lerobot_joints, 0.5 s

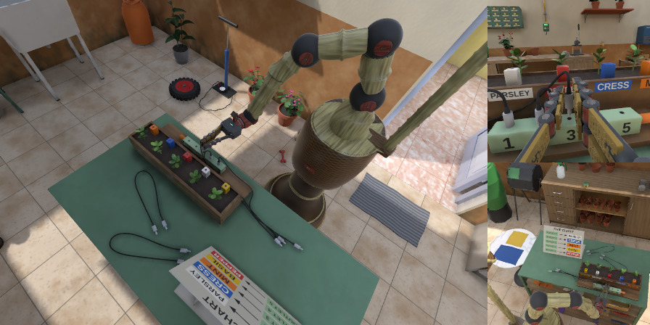R joints 56 19 83 61 -57 -81 -167, 557 -374 100, 100 -1 0, -1 -100 1, 13. Torso joints 307. Base. Camera 908 141 920, -43 -34 -84, -73 68 9
{"j1.pos": 56.1, "j2.pos": 18.7, "j3.pos": 83.1, "j4.pos": 61.0, "j5.pos": -56.6, "j6.pos": -80.8, "j7.pos": -166.5, "grip.pos": 10, "t1.pos": 306.8, "forward.pos": 0.0, "left.pos": 0.0, "turn_left.pos": 0.0}

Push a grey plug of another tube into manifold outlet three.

{"j1.pos": 56.0, "j2.pos": 18.4, "j3.pos": 83.3, "j4.pos": 61.3, "j5.pos": -56.5, "j6.pos": -80.9, "j7.pos": -166.7, "grip.pos": 0, "t1.pos": 306.8, "forward.pos": 0.0, "left.pos": 0.0, "turn_left.pos": 0.0}
